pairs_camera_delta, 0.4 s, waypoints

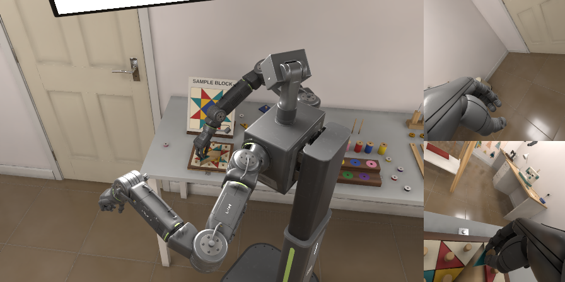R -37 65 1684, 1 76 65, -71 46 -53, 4, tips 12 30 104, 20 47 106, 5 48 105, -9 35 49, -18 34 45. L -316 224 1210, 0 76 65, 89 29 -35, 17, tips 13 -25 104, 20 -54 105, 5 -54 105, -8 -33 56, -18 -33 50. Base. Camera 1200, -1 -76 -65

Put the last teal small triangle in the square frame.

R: position x=+3 y=+4 z=+4 rotation rx=+0.1 ry=+0.0 rz=+0.2 grip=-4 thumb thumb_x=+1 thumb_y=+7 thumb_z=-2 index index_x=-2 index_y=-6 index_z=-2 middle middle_x=+0 middle_y=-3 middle_z=-1 ring ring_x=+0 ring_y=+0 ring_z=+0 little little_x=+0 little_y=+0 little_z=+0 | L: position x=+0 y=+0 z=+0 thumb thumb_x=+0 thumb_y=+1 thumb_z=+0 index index_x=+0 index_y=-1 index_z=+0 middle middle_x=+0 middle_y=+0 middle_z=+0 ring ring_x=+0 ring_y=+0 ring_z=+0 little little_x=+0 little_y=+0 little_z=+0 | base forward=+0 left=+0 turn_left=+0.0
